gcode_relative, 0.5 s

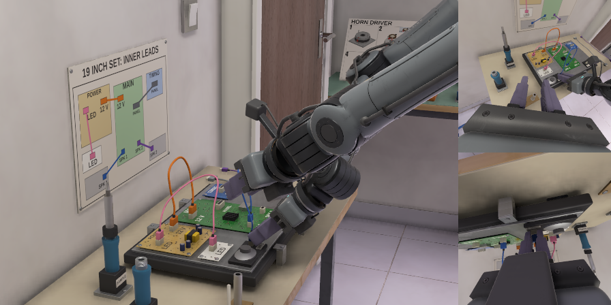R 473 116 71, 72 -6 -69, 9 100 1, 12. L 449 330 251, 63 -52 -57, -64 -77 -1, 29. Base. Camera 169 1344 645, 27 -91 -30, -96 -28 0

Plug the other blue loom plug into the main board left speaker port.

T1 G91 G1 X0.5 Y1.7 Z6.9 A0.4 B-0.2 C-0.2 S28.8
